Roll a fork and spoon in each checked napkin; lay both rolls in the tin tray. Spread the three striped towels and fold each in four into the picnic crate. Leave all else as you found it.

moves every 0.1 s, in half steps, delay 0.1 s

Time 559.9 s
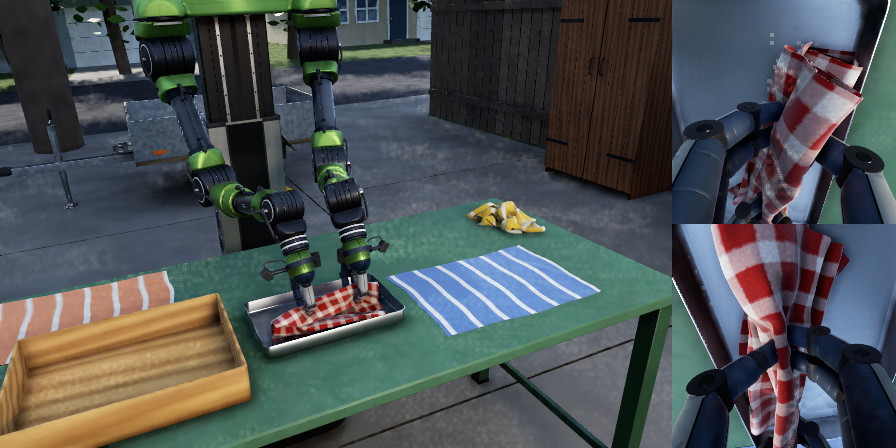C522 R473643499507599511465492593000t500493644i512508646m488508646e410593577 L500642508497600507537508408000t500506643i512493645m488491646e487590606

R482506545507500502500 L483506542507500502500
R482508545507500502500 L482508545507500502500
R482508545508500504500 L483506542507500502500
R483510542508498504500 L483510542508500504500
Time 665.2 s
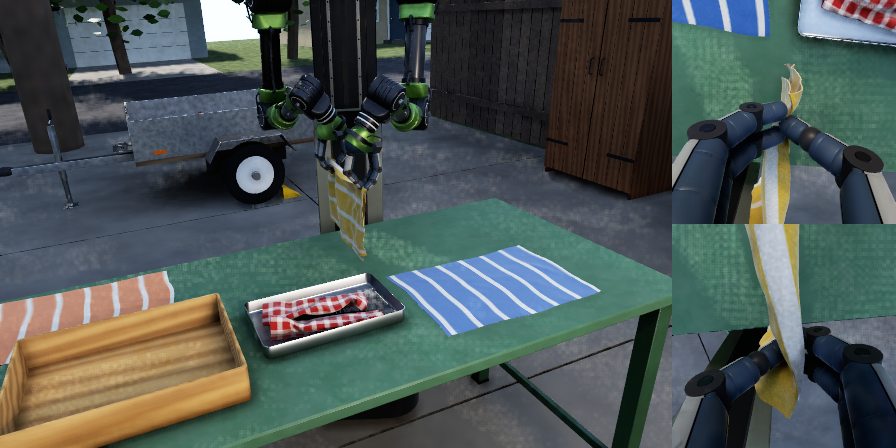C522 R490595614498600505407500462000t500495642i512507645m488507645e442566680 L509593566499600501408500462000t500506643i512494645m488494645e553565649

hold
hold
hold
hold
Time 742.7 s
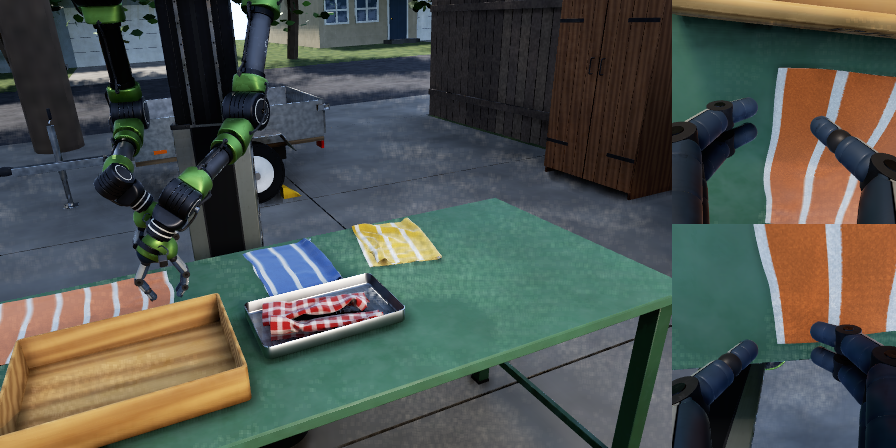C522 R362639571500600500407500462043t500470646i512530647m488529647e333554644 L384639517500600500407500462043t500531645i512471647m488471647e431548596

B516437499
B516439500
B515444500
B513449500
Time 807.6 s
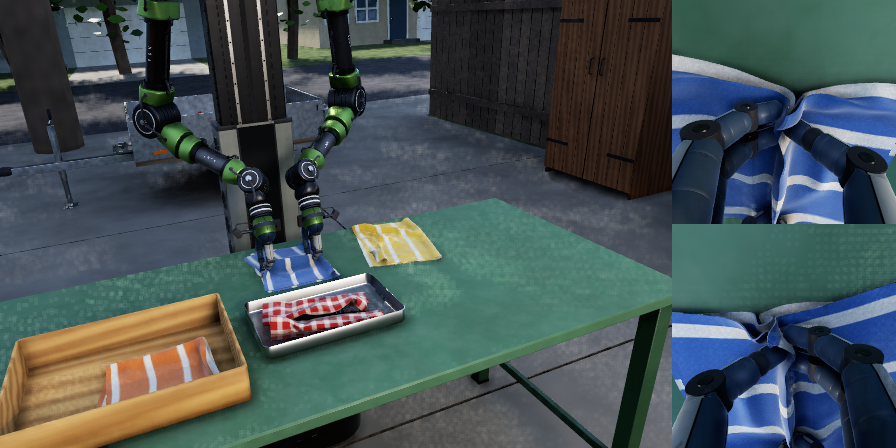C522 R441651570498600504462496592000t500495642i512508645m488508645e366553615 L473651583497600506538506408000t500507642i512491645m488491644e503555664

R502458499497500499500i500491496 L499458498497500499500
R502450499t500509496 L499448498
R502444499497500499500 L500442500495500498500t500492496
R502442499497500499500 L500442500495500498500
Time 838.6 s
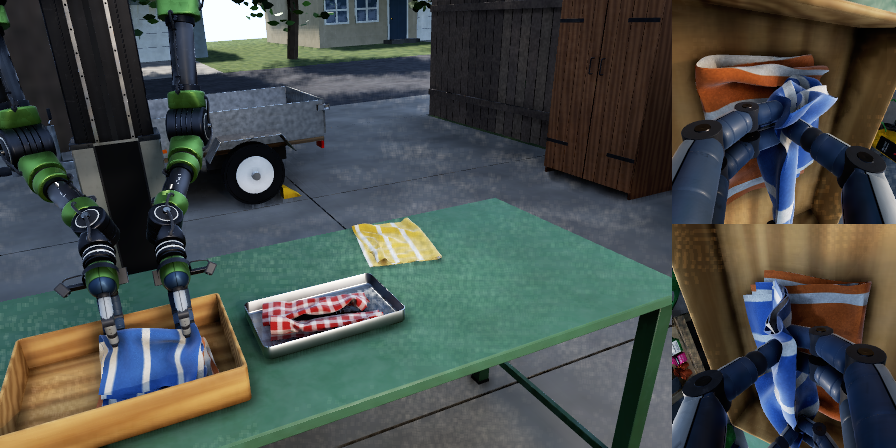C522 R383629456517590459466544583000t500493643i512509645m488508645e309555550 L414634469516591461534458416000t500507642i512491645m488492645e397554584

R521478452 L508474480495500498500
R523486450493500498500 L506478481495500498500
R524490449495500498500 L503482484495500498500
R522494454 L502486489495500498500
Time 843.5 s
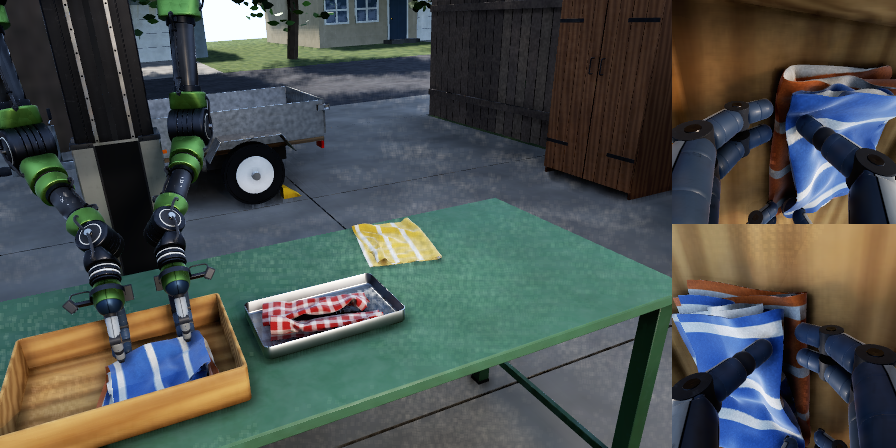C522 R378645468510597476464526590019t500482645i512517647m488517647e311554549 L408645483510597476537474411018t500519646i512483647m488483647e397556590

R495476515520500510500 L497476503522500509500
R499446504522500509500 L499444498520500510500
R501420504522500507500t500498500i500502500m500502500 L500420500520500508500t500502500i500498500m500497500
R498410511519498506500 L496410508517500507500
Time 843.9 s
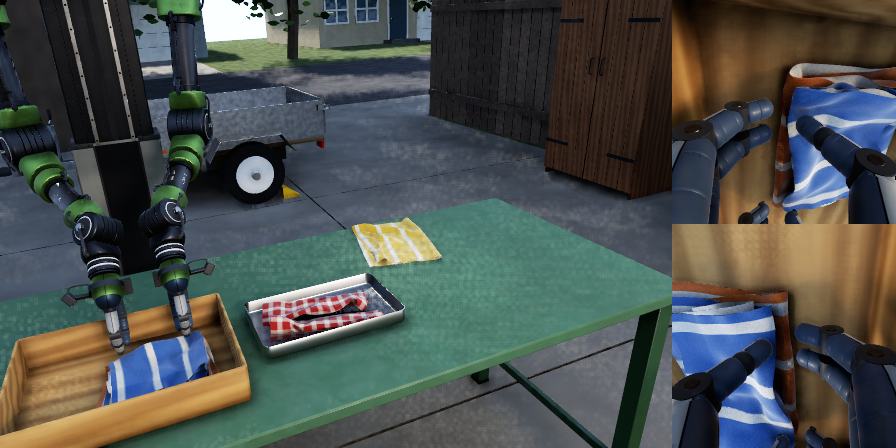C522 R377640470504599487463513592019t500482645i512517647m488517647e310555549 L407640484505599488538487408019t500519646i512483647m488483647e397555587

R491420518515498505500t500496500i500503500m500503500 L494420513515500505500t500503500i500497500m500496500
R490436520510498505500 L492436513510500505500
R493458515t500498500 L495458510i500498500
R497478510m500501500
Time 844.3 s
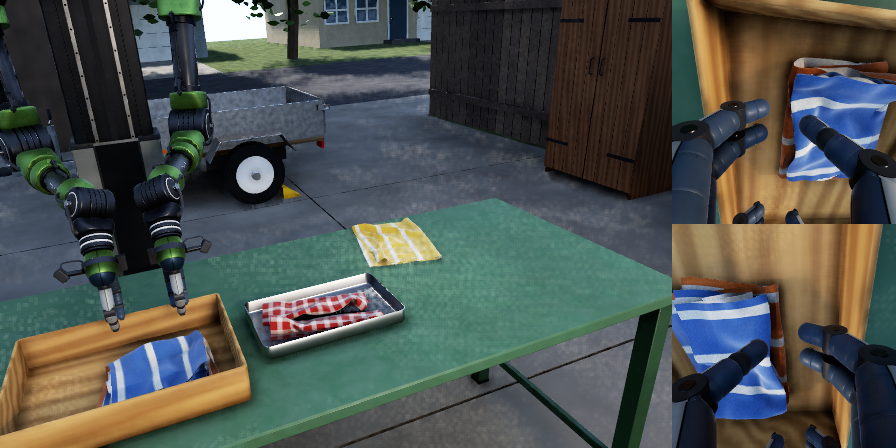C522 R376627473502600495462505592025t500478646i512520647m488520647e308555551 L406627486502600495538495408025t500522646i512480647m488479647e397555589

L499492504503500501500
hold
hold
hold
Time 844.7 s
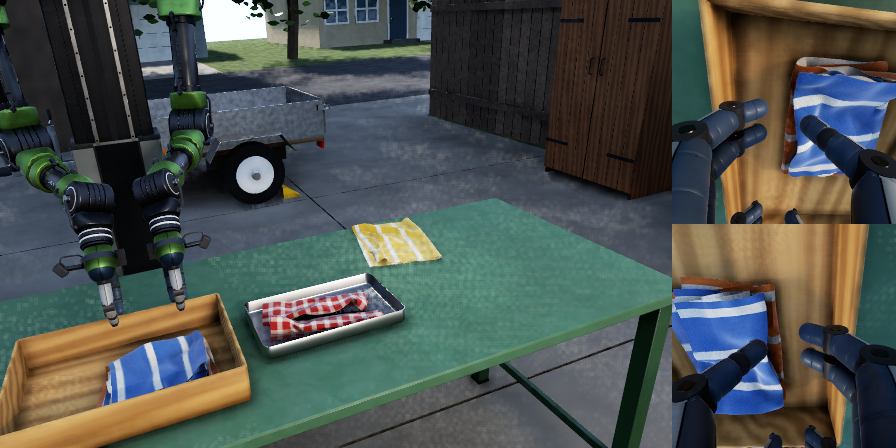C522 R376626474501600496462504592026t500478646i512521647m488521647e308555551 L406626486501600497538497408026t500522646i512479647m488479647e397556590

R490498519t500498500i500503500m500502500 L492498520t500502500i500498500m500498500
R478498540503500501500t500496500i500504500m500504500 L482496540t500504500i500497500m500497500
R463496568t500495500i500506500m500506500 L467496569502500499500t500505500i500495500m500495500
R453496591504500501500t500497500i500503500m500504500 L457496589503500501500t500503500i500497500m500497500
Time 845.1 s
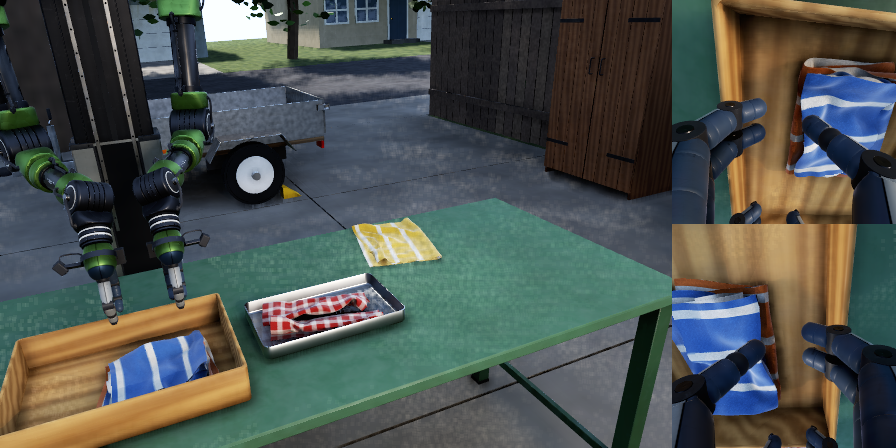C522 R374626477501600497462503592031t500475646i512523647m488523647e306556553 L405626490501600497538497408030t500524646i512477647m488477647e397556592

R447496603t500494500i500506500m500506500 L450498605504500501500t500505500i500495500m500495500
R447498608503500501500t500496500i500504500m500503500 L450498611t500503500i500497500m500497500
R447498608503500501500t500493500i500507500m500507500 L449498609503500501500t500506500i500494500m500494500
R449500607t500497500i500503500m500503500 L451500608503500503500t500502500i500497500m500497500
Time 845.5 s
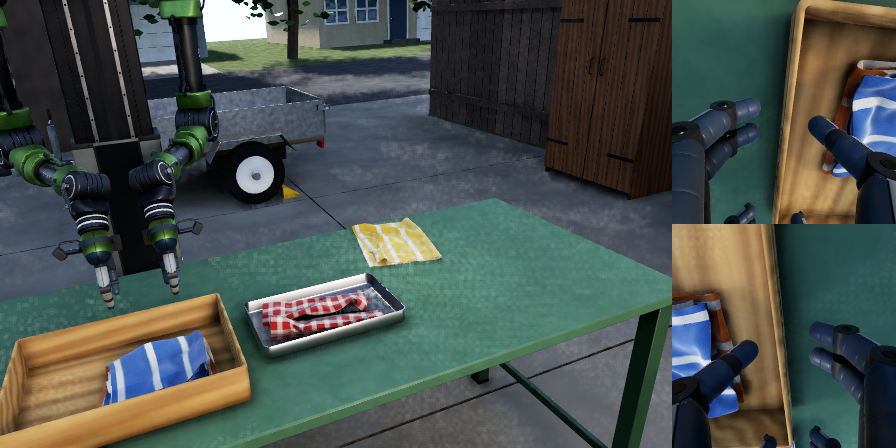C522 R366625494501600498462502592042t500469646i512529647m488529647e295557564 L397625506501600499538498407040t500529646i512472647m488472647e397557606

R451502606503500501500t500494500i500506500m500507500 L452500606t500505500i500495500m500495500
R450504605t500497500i500504500m500504500 L454504605t500503500m500497500
R452514604t500494500i500506500m500506500 L454514605t500505500i500495500m500495500
R452524606t500497500m500503500 L454524605i500497500m500497500
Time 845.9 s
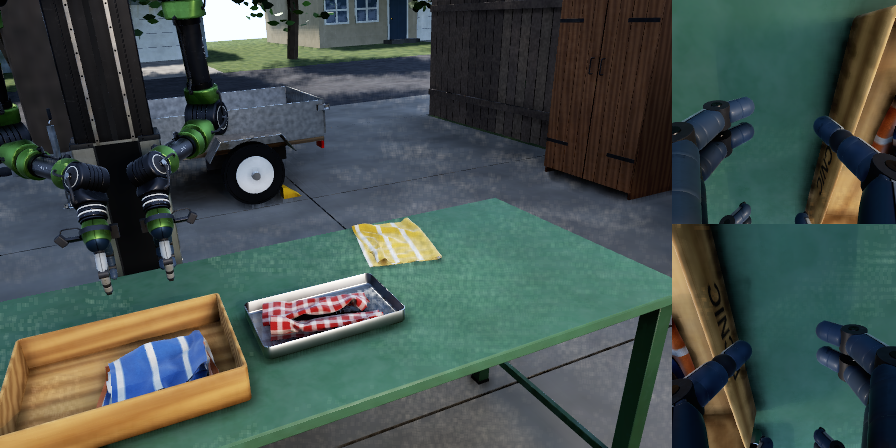C522 R358626511500600499462501592053t500464646i512534647m488535647e281556573 L389626524500600500538500407049t500534646i512467647m488467647e400556622

R454538605t500495500i500505500m500505500 L454538605t500504500i500496500m500496500
R457546600 L457546600m500497500
R462546584t500497500i500503500 L464546585t500503500i500497500m500497500
R470538566m500502500 L473538567
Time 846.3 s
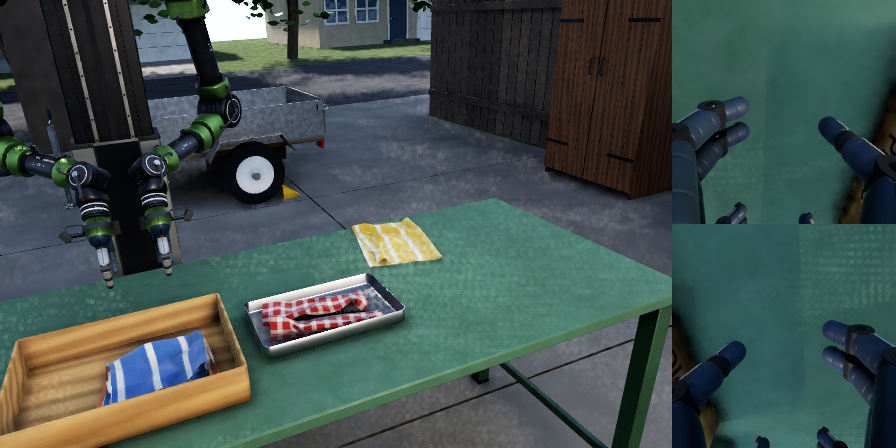C522 R351632528500600499462501592063t500459646i512539647m488539647e268552575 L382632541500600500538500408057t500538646i512464647m488464647e408553632

R482524540 L484524539
L492512520
hold
hold
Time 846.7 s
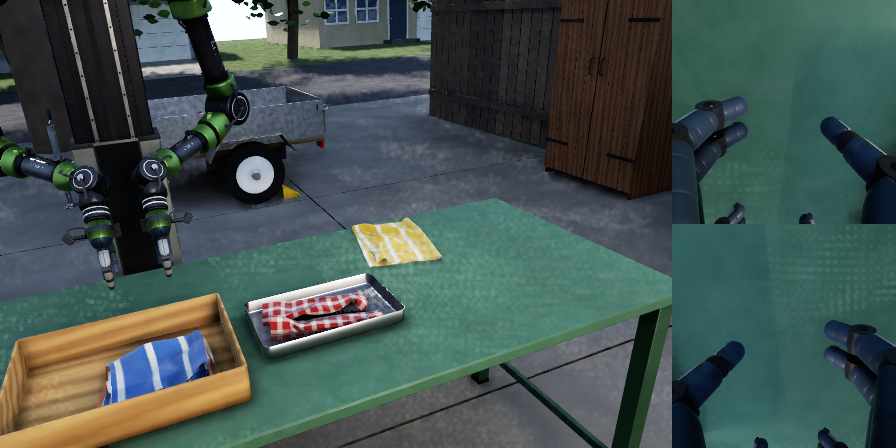C522 R348636535500600499462501592065t500458646i512540647m488541647e263551572 L379636547500600500538500408060t500539646i512462647m488462647e413551634

hold
hold
hold
R502500499 L498500501
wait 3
R501500502 L500500500
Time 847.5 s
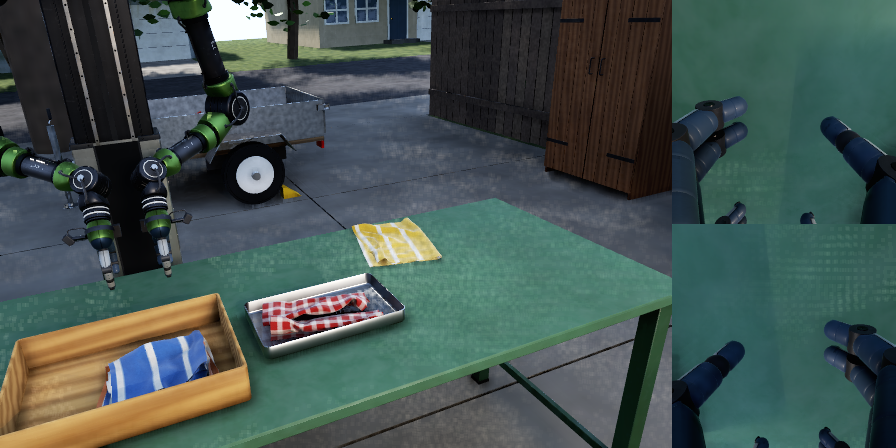C522 R348636534500600500462500592065t500458646i512540647m488541647e263551572 L379636547500600500538500407060t500539646i512462647m488462647e413551634

B500503499
B499507499
B498513498
B498519497
B498526495
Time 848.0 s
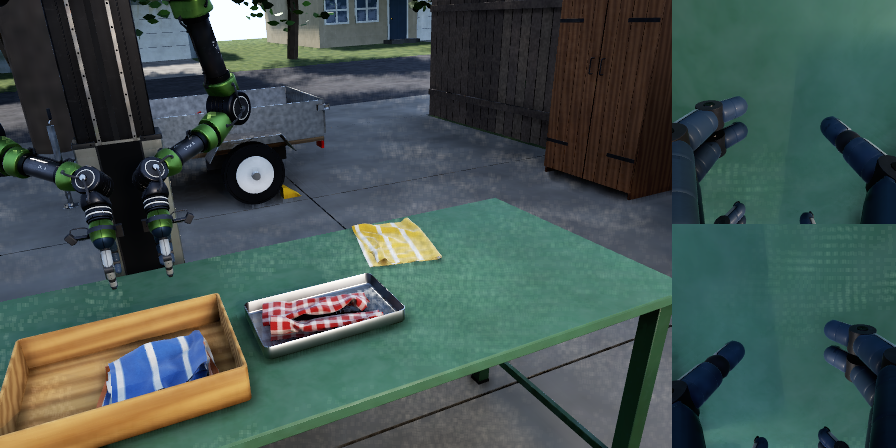C522 R349636536500600500462500593065t500458646i512540647m488541647e265551574 L381636548500600500538500407060t500539646i512462647m488462647e416551635

B497531495
B496536494
B495540493
B495545492
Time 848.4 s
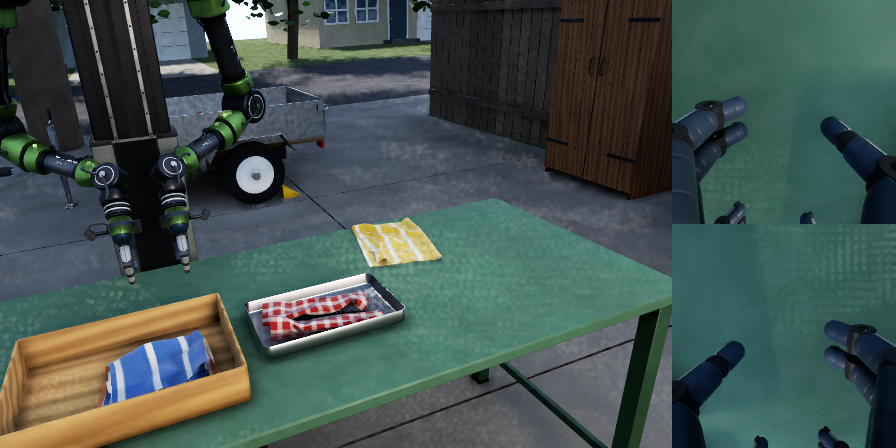C522 R360636541500600500464500593065t500458646i512540647m488541647e276551580 L391636554500600500536500407060t500539646i512462647m488462647e427551640

B495549492
B495554491
B494557490
B493561489
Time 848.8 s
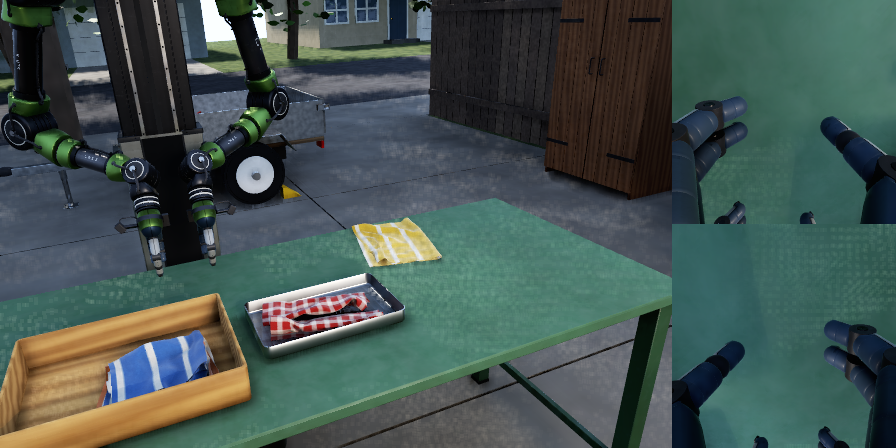C522 R376636550500600500466500594065t500458646i512540647m488541647e293551592 L407636562500600500534500406060t500539646i512462647m488462647e446551647

B493564489
B493567489
B493569488
B493571488
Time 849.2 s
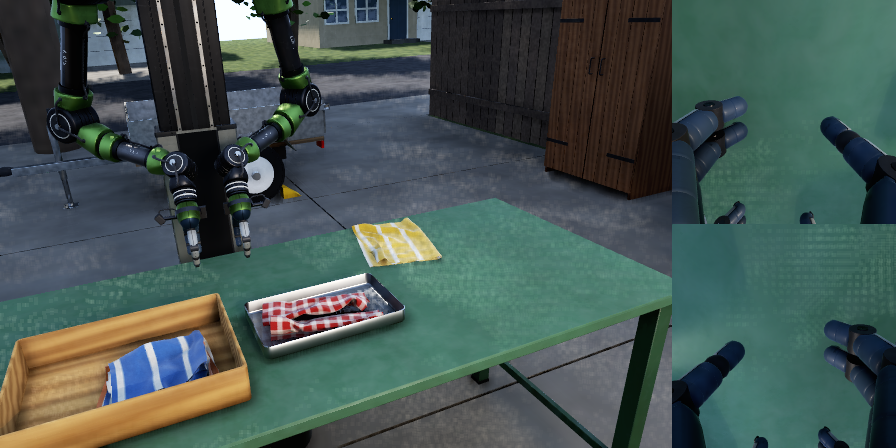C522 R398636562500600500469500595065t500458646i512540647m488541647e316551605 L430636572500600500531500405060t500539646i512462647m488462647e470551656

B493573488
B492573487
B492574487
B492574487
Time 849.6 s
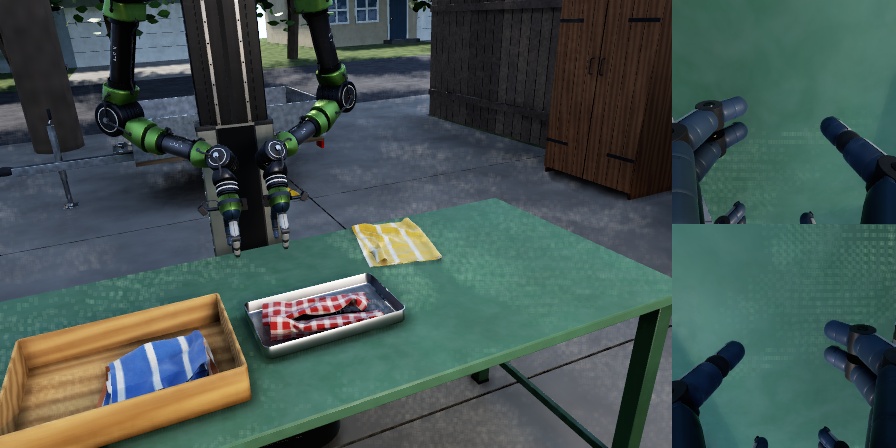C522 R423636574500600500472500596065t500458646i512540647m488541647e343551620 L455636583500600500528500404060t500539646i512462647m488462647e499551665

B493574488
B493573488
B493571488
B493570488
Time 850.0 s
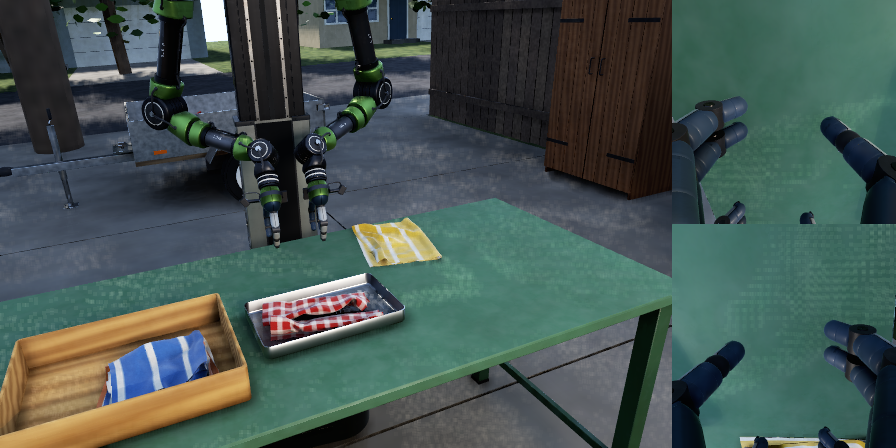C522 R449636585500600499476501597065t500458646i512540647m488541647e370551634 L482636593500600500524500403060t500539646i512462647m488462647e528551674

B493568488
B493565488
B493561489
B494558490
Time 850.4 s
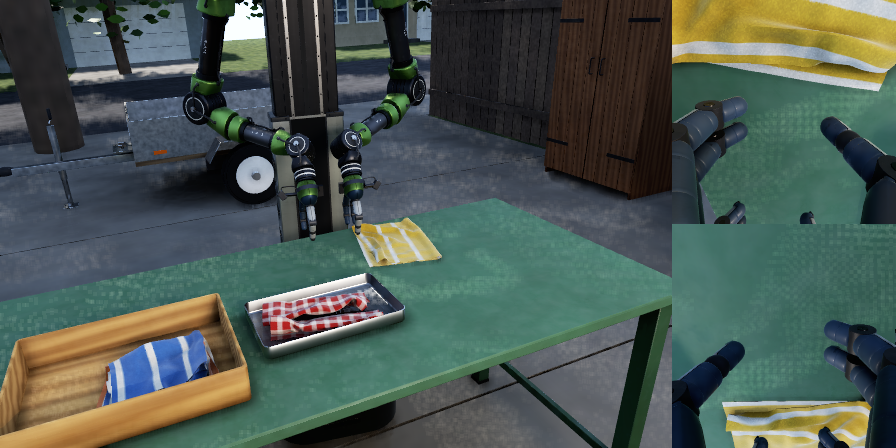C522 R474636595500600499479500598065t500458646i512540647m488541647e397551647 L507636602500600500521500402060t500539646i512462647m488462647e556551681

B494555491
B495551491
B495547492
B496542493
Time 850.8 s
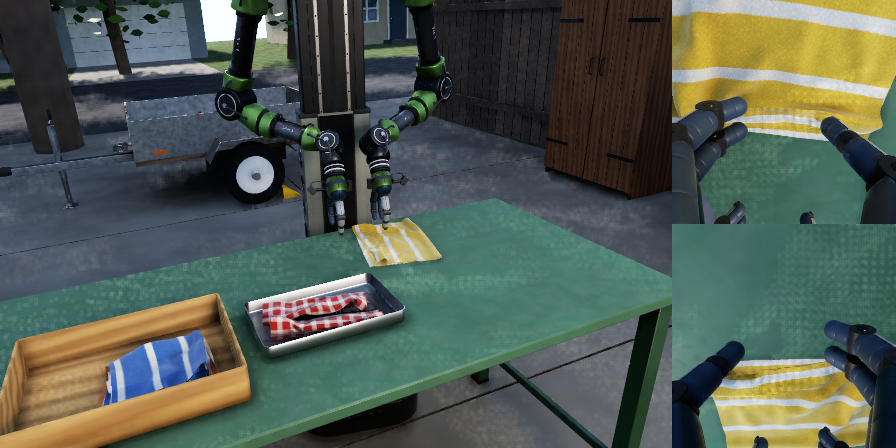C522 R494636602500600499482500598065t500458646i512540647m488541647e418551656 L527636608500600500518500402060t500539646i512462647m488462647e578551686

B496537494
B496532495
B497527495
B498521496
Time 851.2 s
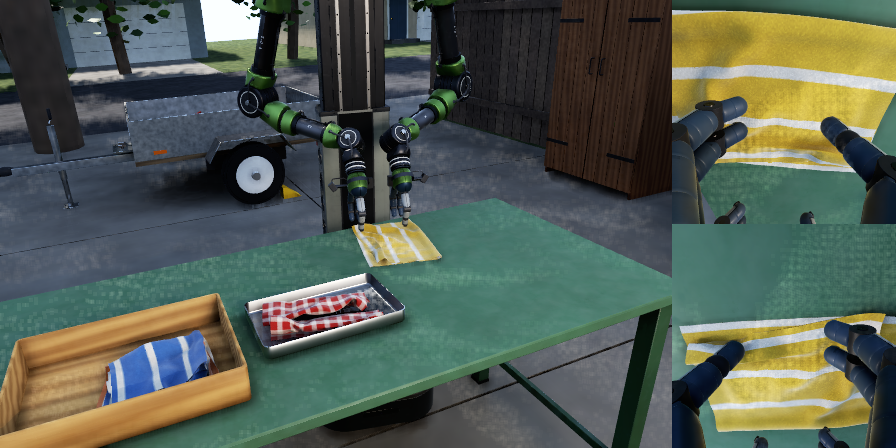C522 R508636607500600499484500599065t500458646i512540647m488541647e433551662 L541636612499600500516500401060t500539646i512462647m488462647e594551689

B499515497
B499509499
hold
hold
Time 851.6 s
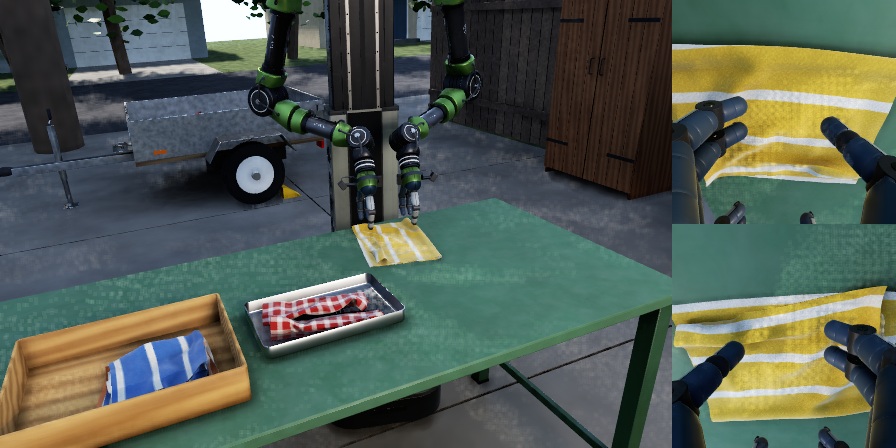C522 R514636609500600499484500599065t500458646i512540647m488541647e440551665 L548636614499600500515500401060t500539646i512462647m488462647e600551690

hold
R503508501 L503508501t500499500
R511518500 L508518504i500501500m500501500
R518530502 L515530505
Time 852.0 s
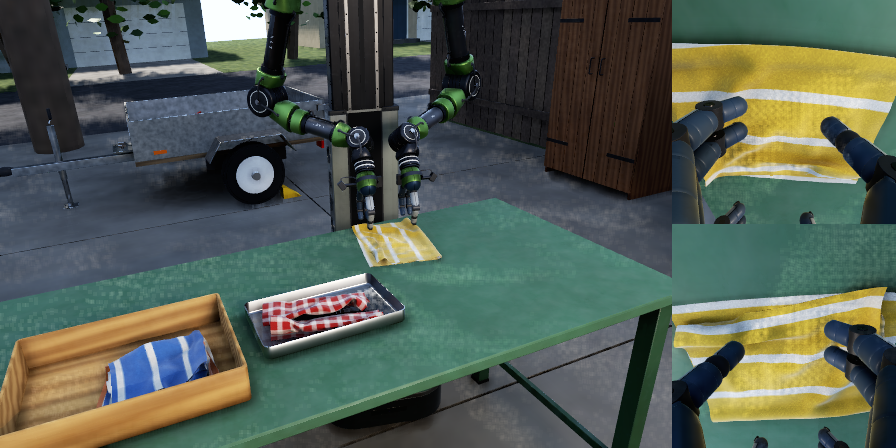C522 R514636608500600500484500599065t500458646i512540647m488541647e440551665 L547636613500600500515500401060t500539646i512462647m488462647e600551690

R520538502 L515538505t500499500
R518542502 L514540504
R513542502502500499500 L510542505
R509542501 L506542504
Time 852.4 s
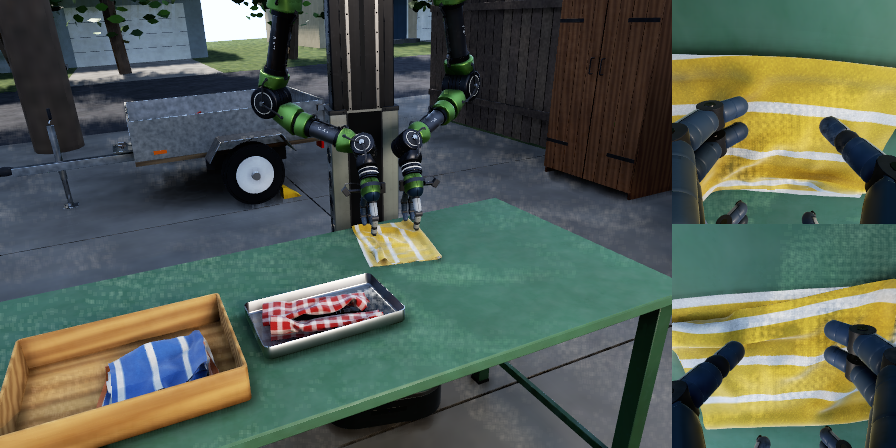C522 R517642609500600499484500599065t500458646i512540647m488541647e443552662 L549642614500600500515500401058t500538646i512463647m488463647e600551690

R504542501 L503542503
R502540499 L503540501
R500536500 L503536501
R500530500 L500530500502498499500
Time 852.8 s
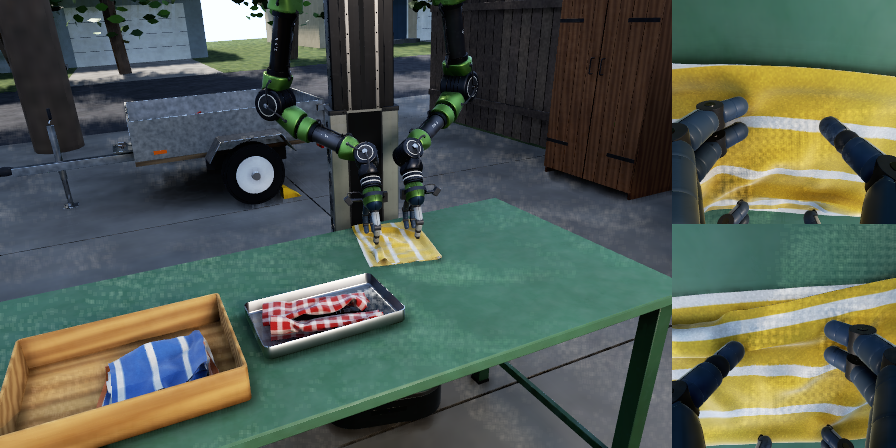C522 R518649609500600500484500599065t500458646i512540647m488541647e447554660 L550649615500600500515500401058t500538646i512463647m488463647e598552689

R500524500 L500524500
R499518503 L498518501504500501500
R499512503 L500512500504500501500
hold
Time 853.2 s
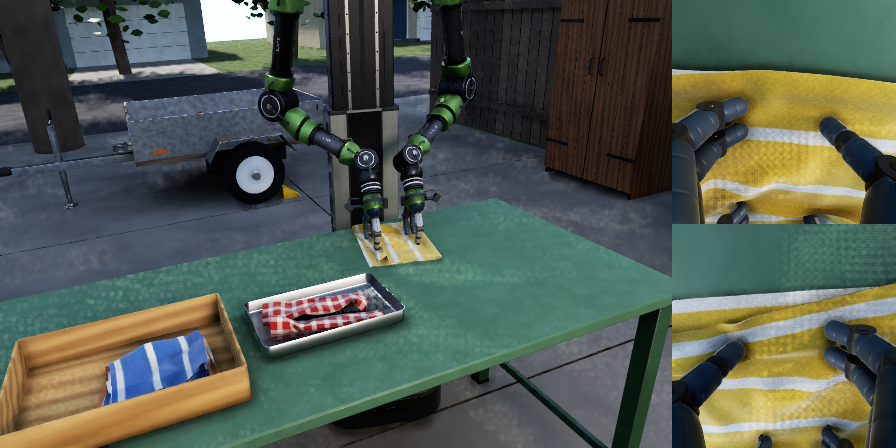C522 R518653608500600500484500599065t500458646i512541647m488541647e449554659 L550653614500600501516501401058t500538646i512463647m488463647e596553687

Ri500501500
Lt500500499
hold
R498506501t500499500m500501500
hold
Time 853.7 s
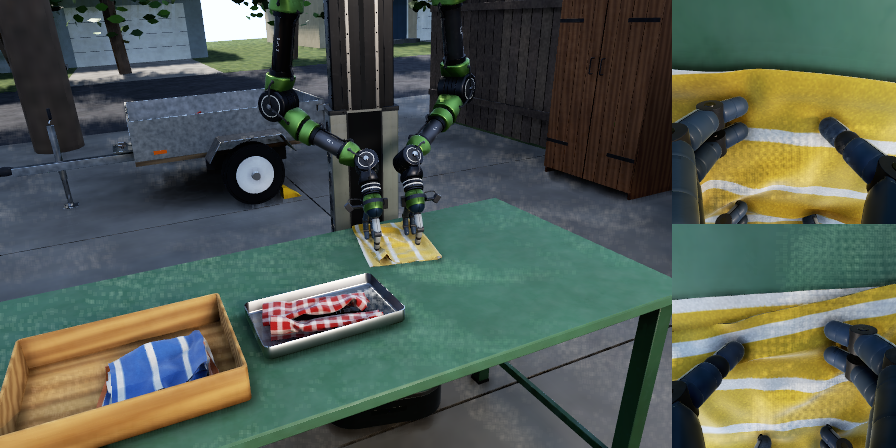C522 R518653609500600500484500599065t500458645i512540646m488540646e449554659 L550653614500600502516502401058t500538645i512463647m488463647e596553687

Rt500503500i500498500m500498500 Lt500497501i500503500m500503500
Rt500508499i500494500m500494500 Lt500490499i500508499m500508499
Rt500512498i500491499m500491499 Lt500484498i500513498m500512498
Rt500511499i500491500m500491500 Lt500484497i500512498m500512498
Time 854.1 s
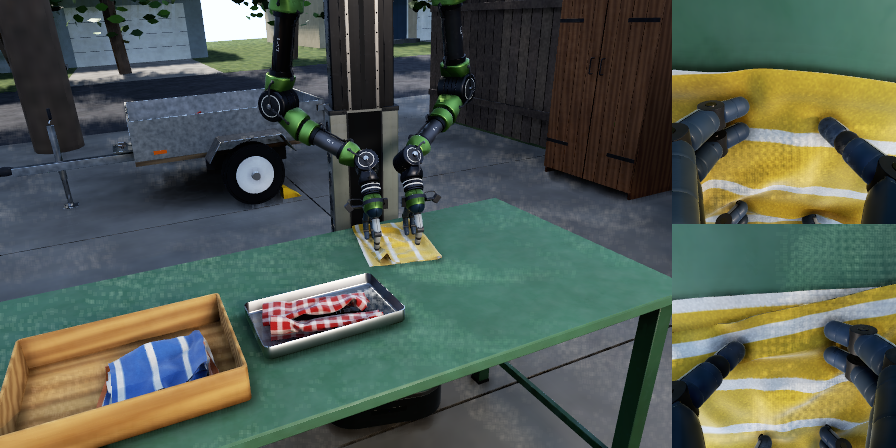C522 R518653608500600500484500599063t500460645i512540646m488540646e449554659 L550653614500600502516502401053t500536645i512465647m488465647e595553687

Rt500506500i500493500m500493500 Lt500491499m500508499
Ri500495500m500495500 Lm500505500
Ri500496500 Lt500500502i500502501
Lt500502502m500501501
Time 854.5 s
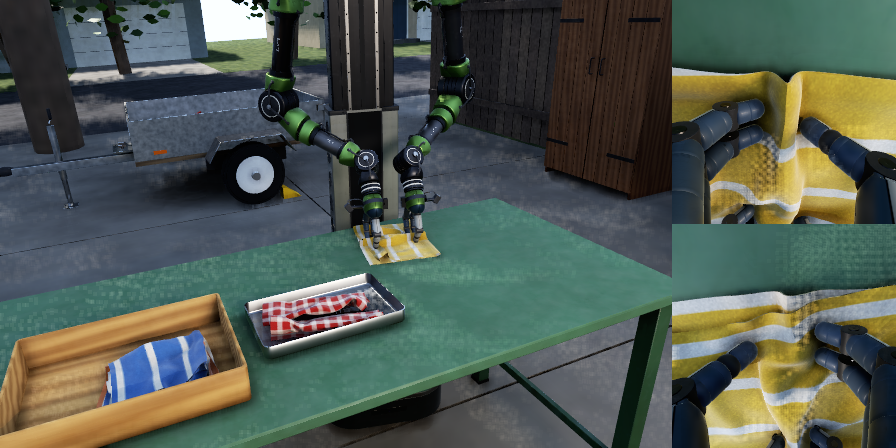C522 R518653609500600501484499599046t500470644i512532646m488532646e449554659 L550654614500600502516502401028t500522643i512476645m488476645e595553687

Rt500500501i500499501 Li500499501m500499501
Rt500496501i500502501m500502501 Lt500507501i500496501m500495501
Rt500493501i500505501m500506501 Lt500511502i500491501m500491501
Rt500492501i500506501m500506501 Lt500512502i500490501m500490501
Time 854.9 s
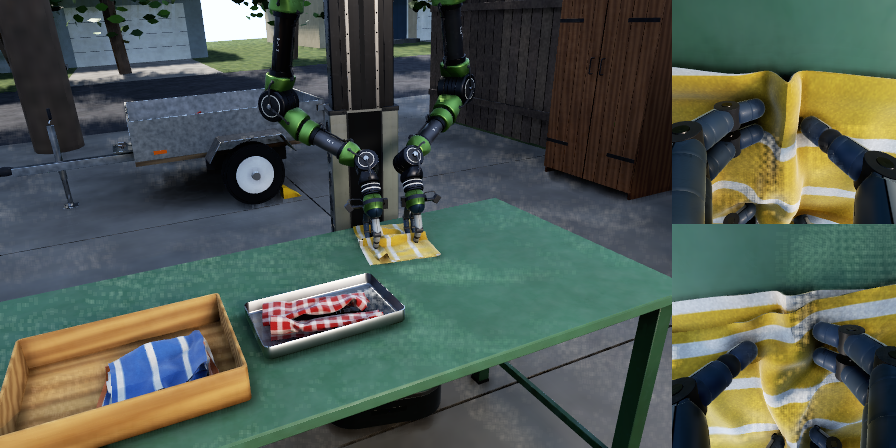C522 R518653609500600500484500599045t500469645i512531646m488531646e449554659 L550654614500600502516502401031t500523644i512475646m488475646e595553687

Rt500492501i500507501m500507501 L501504502t500511501i500491500m500491500
Rt500493500i500507500m500506500 Lt500510501i500493500m500494500
Ri500507500m500506500 Lt500509501
Rt500496500 Lt500508501i500499500m500500501
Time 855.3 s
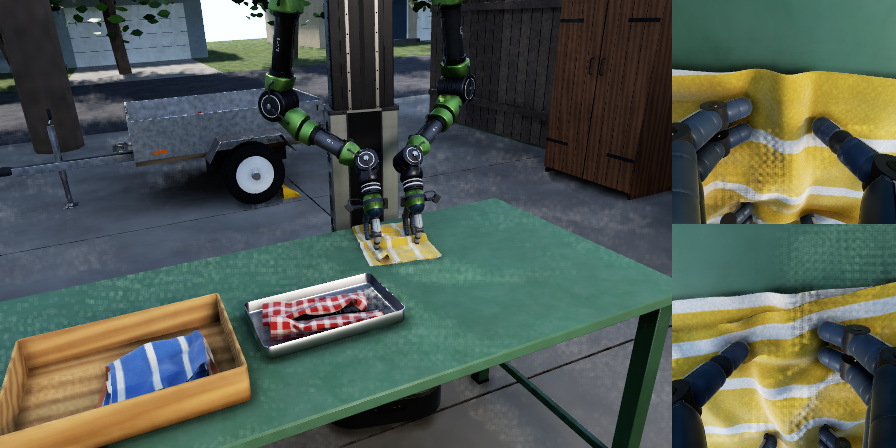C522 R518653608500600500484500599058t500461645i512536646m488536646e449554659 L550653614500600502516502401050t500533645i512466646m488466646e596553687

Rt500503500i500498500m500498500 Lt500499500i500502500m500502500
Rt500511499i500491500m500492500 Lt500491499i500507499m500507499
Rt500517498i500487499m500487499 Lt500484497i500512498m500511498
Rt500517497i500486498m500486498 Lt500483496i500512498m500512498
